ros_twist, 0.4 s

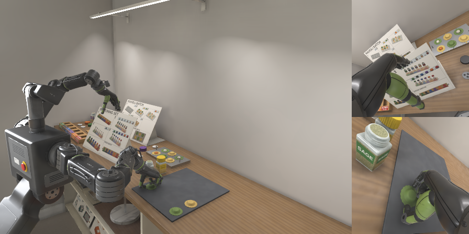R 337 -408 7, 1 -1 -100, 86 -51 1, 30, tips 16 16 108, 16 78 108, 6 44 68, -10 40 60, -21 39 54. L 426 -13 317, 0 0 -100, -100 0 0, 96, tips 15 12 123, 21 -106 124, 4 -106 125, -13 -107 122, -28 -104 102. Base. Camera -457 -1135 645, 78 58 -25, 60 -80 3

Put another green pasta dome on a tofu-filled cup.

right_twist: {linear: {x: 0.015, y: 0.005, z: 0.089}, angular: {x: 0.00, y: 0.00, z: -0.02}}
right_gripper: {position: 0.016}
right_thumb: {thumb_x: 0.000, thumb_y: 0.000, thumb_z: 0.000}
right_index: {index_x: 0.002, index_y: -0.002, index_z: -0.001}
right_middle: {middle_x: 0.000, middle_y: 0.000, middle_z: -0.006}
right_ring: {ring_x: 0.000, ring_y: 0.001, ring_z: -0.003}
right_little: {little_x: -0.002, little_y: 0.003, little_z: -0.003}
left_twist: {linear: {x: -0.001, y: 0.001, z: 0.000}, angular: {x: 0.00, y: 0.00, z: 0.00}}
left_gripper: {position: 0.096}
left_thumb: {thumb_x: 0.000, thumb_y: 0.000, thumb_z: 0.000}
left_index: {index_x: 0.000, index_y: 0.000, index_z: 0.000}
left_middle: {middle_x: 0.000, middle_y: 0.000, middle_z: 0.000}
left_ring: {ring_x: 0.000, ring_y: 0.000, ring_z: 0.000}
left_little: {little_x: 0.000, little_y: 0.000, little_z: 0.000}
cmd_vel: {linear: {x: 0.000, y: 0.000}, angular: {z: 0.000}}
